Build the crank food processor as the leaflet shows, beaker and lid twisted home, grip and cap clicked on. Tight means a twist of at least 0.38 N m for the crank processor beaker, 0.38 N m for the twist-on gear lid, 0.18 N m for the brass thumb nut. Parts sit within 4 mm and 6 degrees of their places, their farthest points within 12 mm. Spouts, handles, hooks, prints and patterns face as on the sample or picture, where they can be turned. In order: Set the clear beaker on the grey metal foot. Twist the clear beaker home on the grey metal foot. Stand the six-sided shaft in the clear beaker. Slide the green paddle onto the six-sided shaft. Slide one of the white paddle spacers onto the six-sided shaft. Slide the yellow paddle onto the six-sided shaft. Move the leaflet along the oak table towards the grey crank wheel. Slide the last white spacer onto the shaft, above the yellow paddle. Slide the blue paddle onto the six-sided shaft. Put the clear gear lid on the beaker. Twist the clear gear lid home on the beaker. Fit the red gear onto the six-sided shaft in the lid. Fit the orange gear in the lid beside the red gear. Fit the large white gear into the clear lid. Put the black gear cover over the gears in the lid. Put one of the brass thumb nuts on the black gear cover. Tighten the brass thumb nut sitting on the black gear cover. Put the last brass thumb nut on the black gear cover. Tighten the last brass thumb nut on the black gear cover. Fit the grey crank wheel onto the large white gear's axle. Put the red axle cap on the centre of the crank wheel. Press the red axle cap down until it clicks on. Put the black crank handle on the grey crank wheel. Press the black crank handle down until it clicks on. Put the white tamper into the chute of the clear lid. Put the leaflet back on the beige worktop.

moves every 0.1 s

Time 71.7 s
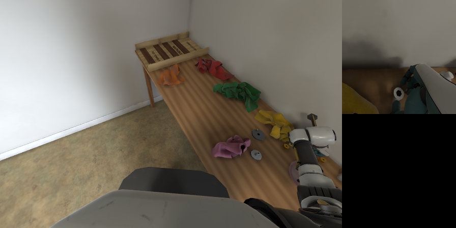C556 R679673311502599513598500482022t517521606i517572607m506543574r490540566l479539559e602609247 E504556

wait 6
R499497500
hold
hold
hold
Rt500505500i500495500
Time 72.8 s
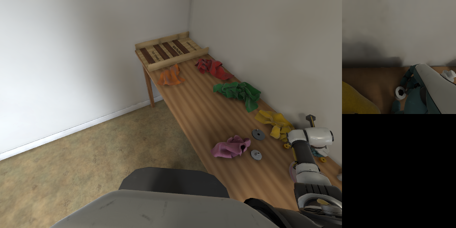C556 R679674311502599513598500482022t517521606i517572607m506543574r490540566l479539559e601609248 E504556

hold
hold
Ri501495500
Rt501501500
Rt501502500i501495500
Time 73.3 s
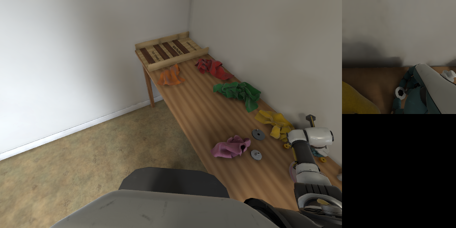C556 R679674311502599513598500482013t517526606i518565608m506543574r490540566l479539559e601609248 E504556

Ri499500500
Rt500501499i500499499
Rt500502499i501497499m500500497r500500497l500500498
hold
Rt500503499i501495499m500500497r500500497l501500497
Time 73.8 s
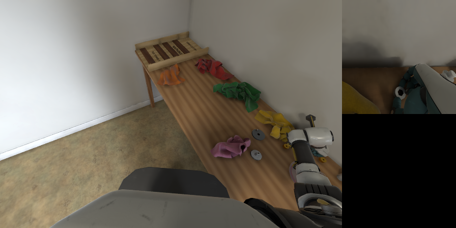C556 R679674311502599513598500482011t518528606i518564608m506543571r490540563l479539558e601609248 E504556

Rt500503499m500500497r500500497
Rm500500497l501501498
Ri500495498m500500497r500500497l500500498
Rm500500497l500500498
R499495499
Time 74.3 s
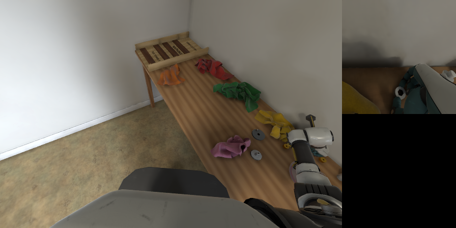C556 R679674311502599513598500482011t518528607i518564608m506543567r490540560l479539554e601609248 E504556

R499481500m500501498r500501498l500501498
R496466501
R484459506500498500500
R470461511500496500500
R459469517500493500500m500500499r500502499l500501499
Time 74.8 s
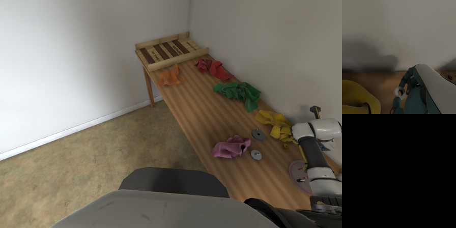C556 R671658314502599513599500485011t518528607i518564608m506544565r490541558l478540553e606606240 E504556

R452478521500492500500
R449483523500492501500
R449484523500492501500
R449484523500492501500
R449484523500492500500
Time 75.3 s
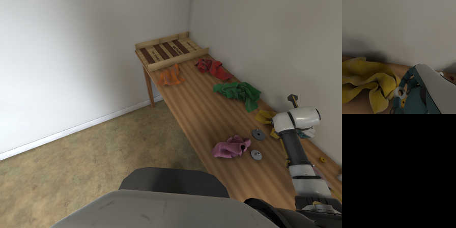C556 R646649326500599514600500499011t518528607i518564608m506544564r490543557l478541552e600612240 E504556

R450483523500492500500
R449483523500492500500
R449484522499492500500
R449484522499492500500
R450484523500492501500
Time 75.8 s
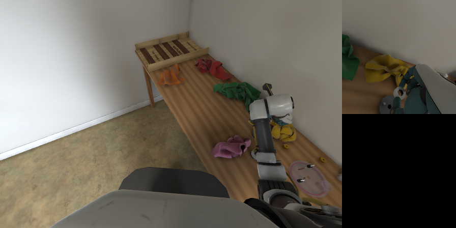C556 R620641337498599513599500514011t518528607i518564608m506544564r490543557l478541552e582622252 E504556

R451484522500492501500
R457486519500493500500
R465488515500494500500
R480492508
R492496502
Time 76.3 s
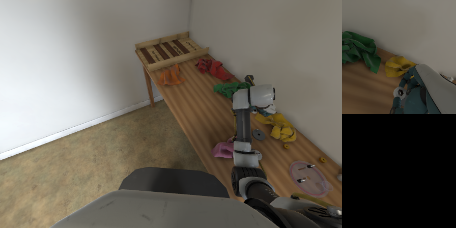C556 R604636344497599513597500523011t518528607i518564608m506544564r490543557l478541552e565625263 E504556

hold
hold
Rt498503499
hold
hold
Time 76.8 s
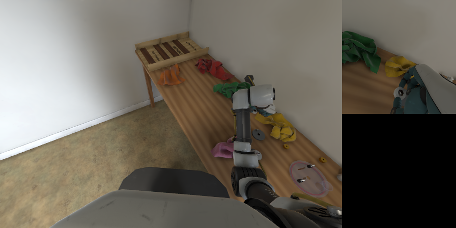C556 R604636344497599513597500523011t516528607i518564608m506544564r490543557l478541552e565625263 E504556

R497499500
hold
hold
hold
B498499499
B493498494
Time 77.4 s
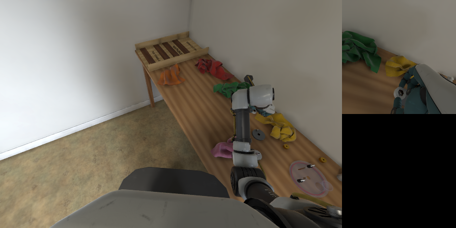C556 R604637344497599513597500523011t516528607i518564608m506544564r490543557l478541552e564625262 E504556

B485496488
B476494482
B468491477
B462489471
B456488467
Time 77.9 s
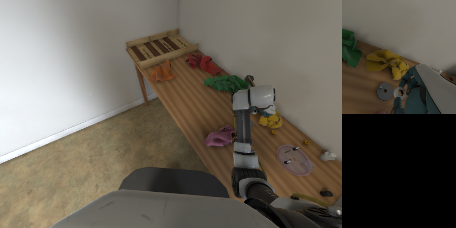C556 R604636343497599513597500523011t516528607i518564608m506544564r490543557l478541552e565626261 E504556

Rt501502498 B451487463
B447486460
B444486457
B442486456
B440485455
